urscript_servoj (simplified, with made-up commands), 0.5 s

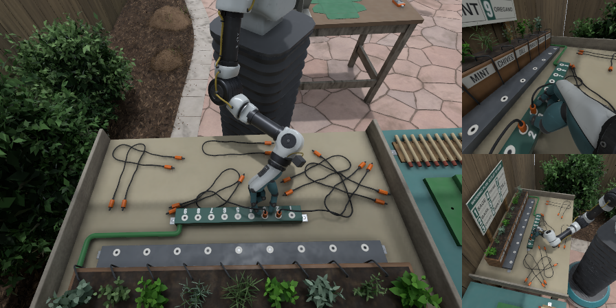R joints 0 22 86 -31 -85 144, 382 -533 50, 49 -41 -77, -62 -78 2, 11, tips 17 29 124, 16 66 126, 7 45 64, -10 42 57, -22 41 51. Torso joints 455. Base. Camera 500 -787 758, -39 41 -83, 77 64 -4
servoj([-0.0012, 0.3809, 1.4981, -0.5498, -1.4906, 2.5195])
rq_move(225)
set_thumb([0.017, 0.029, 0.124])
set_index([0.016, 0.066, 0.126])
set_middle([0.007, 0.045, 0.064])
set_ring([-0.010, 0.042, 0.057])
set_little([-0.022, 0.041, 0.051])
set_torso([0.455])
set_base([0.000, 0.000, 0.0000])

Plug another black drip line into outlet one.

servoj([-0.1301, 0.3857, 1.8405, -0.5535, -1.6993, 2.4437])
rq_move(214)
set_thumb([0.016, 0.026, 0.124])
set_index([0.015, 0.068, 0.125])
set_middle([0.006, 0.044, 0.073])
set_ring([-0.010, 0.040, 0.065])
set_little([-0.021, 0.039, 0.057])
set_base([0.000, 0.000, -0.0002])
